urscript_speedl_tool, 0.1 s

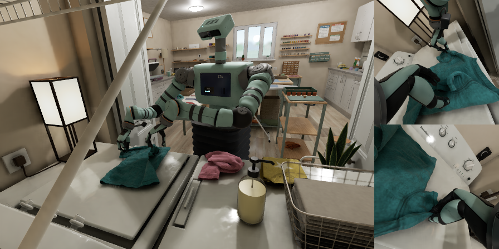R -346 445 844, 1 100 1, -53 1 -84, 0, tips 10 30 105, 18 38 104, 5 42 105. L -166 388 783, -1 100 -1, 99 1 16, 40, tips 13 -13 104, 18 -66 105, 3 -66 105. Base. Camera 470, -2 35 94, 100 6 0

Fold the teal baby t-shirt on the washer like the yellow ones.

speedl(in_tool([0.000, 0.000, 0.000, 0.00, 0.00, 0.00]), a=5) # right
rq_move(255) # right
set_thumb([0.000, 0.000, 0.000]) # right
set_index([0.000, 0.000, 0.000]) # right
set_middle([0.000, 0.000, 0.000]) # right
speedl(in_tool([0.013, -0.008, 0.002, 0.02, 0.02, 0.18]), a=5) # left
rq_move(127) # left
set_thumb([0.000, 0.000, 0.000]) # left
set_index([0.000, 0.000, 0.000]) # left
set_middle([0.000, 0.000, 0.000]) # left
set_base([0.000, 0.000, 0.00])
